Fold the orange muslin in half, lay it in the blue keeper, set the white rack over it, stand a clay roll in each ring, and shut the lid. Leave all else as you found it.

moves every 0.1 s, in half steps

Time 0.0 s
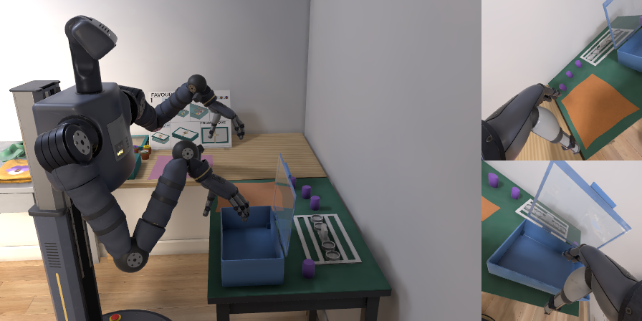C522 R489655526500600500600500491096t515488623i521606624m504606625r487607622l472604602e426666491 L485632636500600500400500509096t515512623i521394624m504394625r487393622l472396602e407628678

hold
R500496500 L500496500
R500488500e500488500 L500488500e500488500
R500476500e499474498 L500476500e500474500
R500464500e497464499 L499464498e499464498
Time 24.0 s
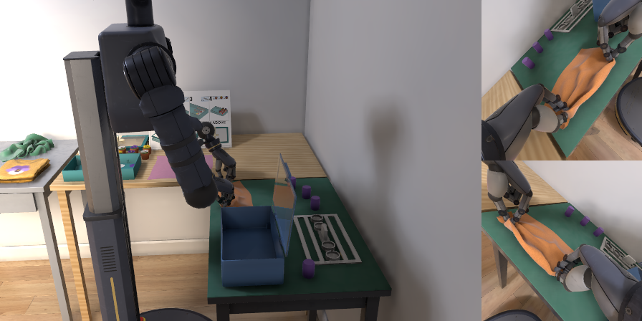C522 R482685599500599514593495538000t518548621i525558627m506551623r489543556l478542551e474625504 L481685647487599492406490531000t516455622i525445626m506444625r490457556l478458551e393602660

hold
hold
hold
R499500498
R494488497501500497500 L496488497499500503500
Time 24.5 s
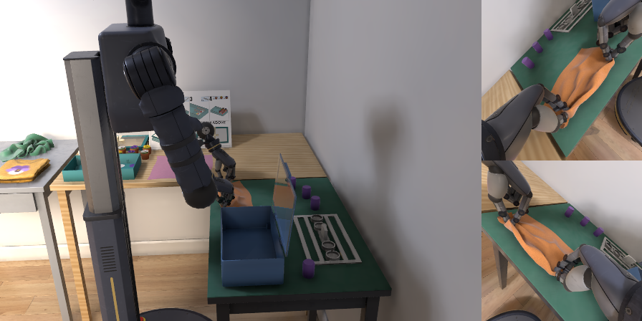C522 R482685599500599514593494537000t518548621i525558627m506551623r489543556l478542551e474625504 L480685647487599492406490531000t516455622i525445626m506444625r490457556l478458551e393602660

R485462494502500492500 L488462495493502508500
R475434491504500486500e497500490 L480434493489502513500
R467416486505500484500e497500490 L474416490486502515500
R468408476505502481500e496502484 L470410480485502518500e485452531
R469408462505502481500e494502473 L473408465483500519500
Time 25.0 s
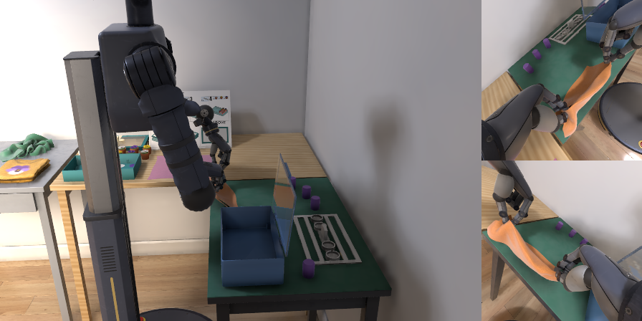C522 R475665595514597518591480536000t518548621i525558627m506551623r489543556l478542551e472625501 L474666643474595482408481534000t516455622i525445626m506444625r490457556l478458551e390592668

R475418443505500481500e499500457 L480418445484500520500
R484438419506500483500e505496435 L488436422488502523500
R493460403506500483500e510490416 L497458405490504524500
R502480393505500484500e511480402 L506480396495506524500
R504494390505500484500e510470396 L510494391495508524500
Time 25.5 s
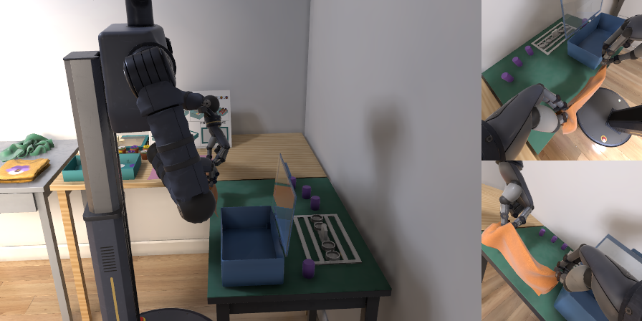C522 R473652572529593523587464535000t518548621i525557627m506551623r489543556l478542551e474623482 L471653620454585475415466539000t516455622i525445626m506444625r490457556l478458551e397594671

R506502389506502485500e509462394 L511500388498508524500
R506504389506502485500e507454398 L511502388499508523500
R506502389505502484500e504448401 L511500388500508521500
R507502390503504485500e497446410 L510500391501504513500
R508502392499510489500e493450422 L510500391505502502500
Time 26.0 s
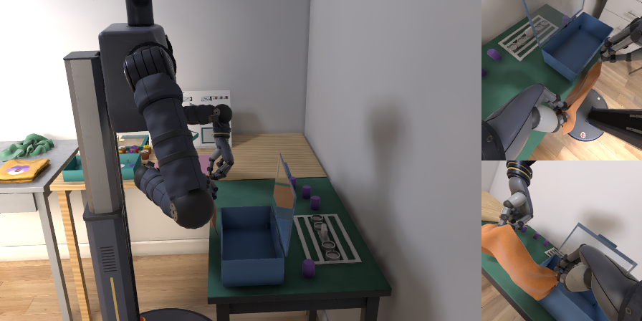C522 R475653542542587526582451531000t518548621i524557627m506551623r489543556l478542551e475610455 L473653590439576479424451544000t516455622i525445626m506444625r490457556l478458551e416614657

R509502394495518491500e486454434 L507500390510500490500
R509502394493522492500e472456438 L507498390513496479500
R507502395490524494500e461456439 L505498391516494471500
R508502397490526494500 L504498390517494470500
R516504402488526495500 L512500395517494470500
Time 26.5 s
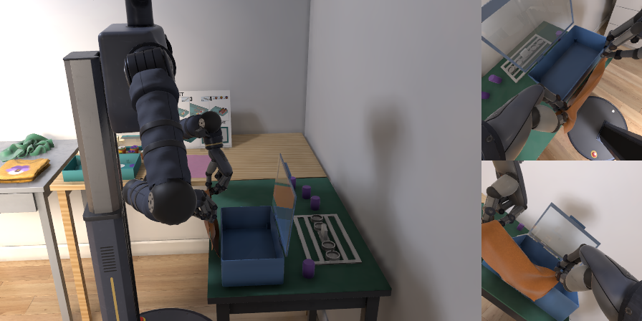C522 R478653513551586510584448517000t518548621i524557627m506551623r489543556l478542551e468598438 L475653561457590488414463535000t516455622i525445626m506444625r490457556l478458551e423625635

R530510410486522496500 L527506405517492470500
R548518434484518500500 L545514429513492470500
R566526467482512501500e523488501 L563524465507496468500
R578532495480506502500 L571532492504498470500
R576538508482500505500 L573538507502498471500
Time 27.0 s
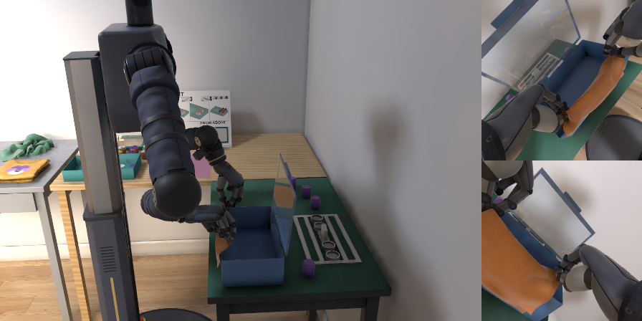C522 R493660501551586490586451515000t519548621i524557627m506551623r489543556l478542551e471592435 L491659548484599495405486528000t516455622i525445626m506444625r490457556l478458551e429628621

R569542509488494507500 L568544510503498473500
R564546503493486508500 L559550508506498474500
R558548502497482511500 L553554505507498475500
R553550500500482512500e529484502 L549556505507498475500
R545550502500482512500 L543556508506498478500
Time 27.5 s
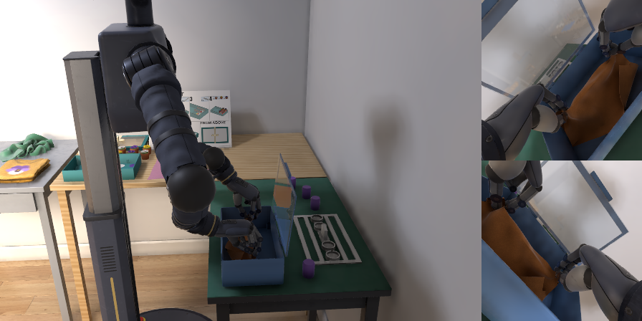C522 R509673501544589493587459529000t518548621i524557627m506551623r489543556l478542551e478589436 L506673549507600501404506527000t516455622i525445626m506444625r490457556l478458551e432628621

R536550503500482512500 L534554508505498481500
R529548502499484510500 L526550506506498483500
R523544501499486510500 L520548503506498483500
R518532499499490507500 L515538503505498488500
R509516500 L506520503502498495500e503500498
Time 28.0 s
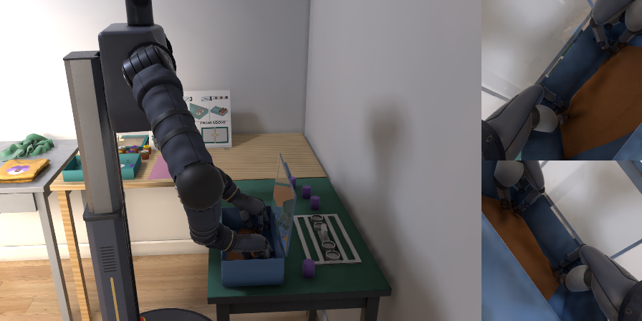C522 R516684502538593497585467540000t518548621i524557627m506551623r489543556l478542551e482589438 L513684549520598506405518526000t516455622i525445626m506444625r490457556l478458551e432628617

hold
hold
hold
hold
R500494500i498488496 L500496500
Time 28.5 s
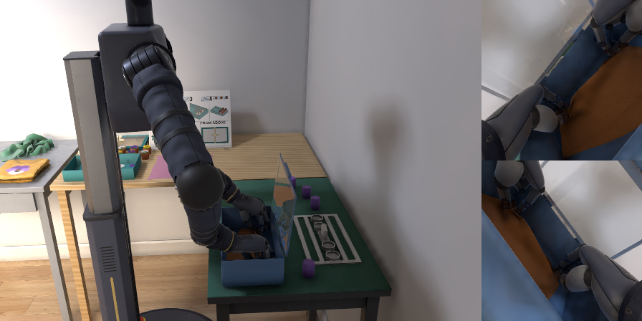C522 R516684502538593497585467540000t518548621i524557627m506551623r489543556l478542551e482590438 L513684550520598506405518525000t516455622i525445626m506444625r490457556l478458551e432628618

R498488501t498498500i499495497m500504501r500500502l500499501 L498490501t500500499i498504498m500501498r500501502l500501501
R497486499t497482503i500511500m501516503r500499504l501499503 L496486500t499516502i499489500m500488500r500503504l501501503
R496486500t496469503i499522500m500525502r501498508l501497506 L496484500t499527502i500482500m500479500r500502508l501502507
R496484500t497471502i499516499m500522501r500499505l501499505 L495484498t500527502i500478500r500501505l500501505
R495482498i499511498 L495482498t500516500i500485499m500488500r500500503l500501503
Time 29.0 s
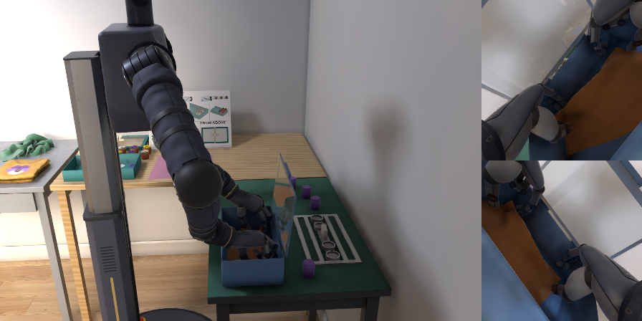C522 R515680502538593497585467540041t515519624i524574626m506576625r490541563l479539556e481588436 L512680550520598506405518525041t515481624i524426626m506425625r490460563l478460557e431628618

R493480499t500493500r500500502l500500502 L493480499r500500502l500500502
R493480499 L494480501t500502500m500497500
R496480500r500500502l500500502 L497480502r500500502
R498478501r500500502 L500478500r500500502l501500501
R500472500e504482491 L500472500
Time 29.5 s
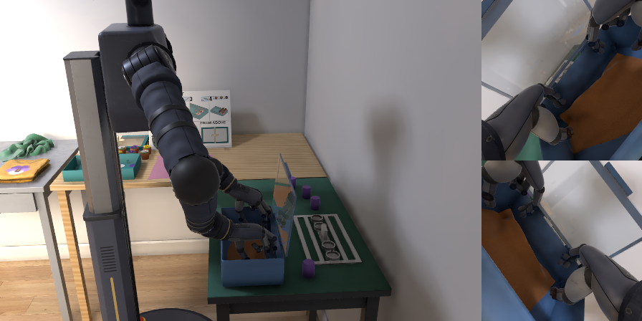C522 R514674502538593497585467540048t515515624i524578625m506579625r490541566l478539559e480584434 L511675550520598506405518525049t515485624i524422625m506421625r490460566l479461559e430628619

R500466500r500499501l501500501e503478489 L500466500
R500476500 L500476500m500501500
hold
hold
R501500502
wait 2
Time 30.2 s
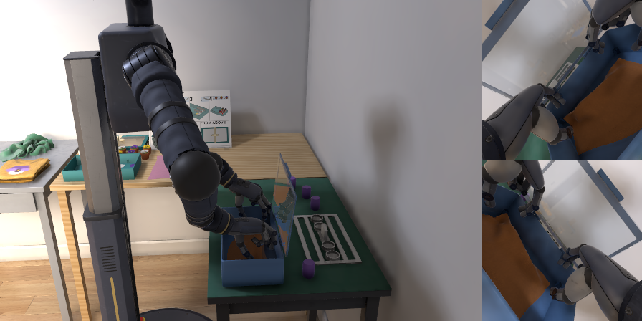C522 R514670502537593497585467540048t515515624i524578625m506579625r490540566l479539560e480581432 L511671550520598506405518525048t515485624i524422625m506422625r490460566l479461559e430628619

L485516502503500505500
L470532503507498512500
L469542502508498514500
L479544500507500512500e503502494
L497540502504500507500
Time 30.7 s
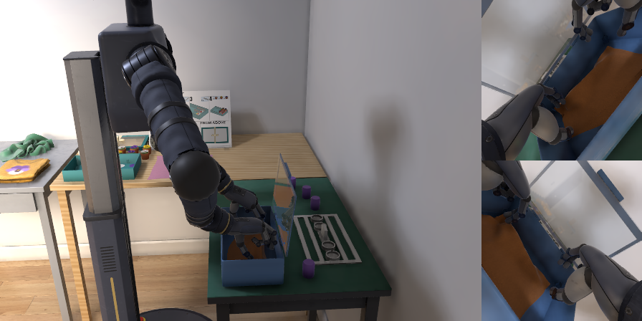C522 R513670502538593497585467540048t515515624i524578625m506579625r490540566l479539560e480582432 L505679550511599511404508525048t515485624i524422625m506422625r490460566l479461559e429628618

L513532502
L520522503
L522512502
L519500501
L514488501
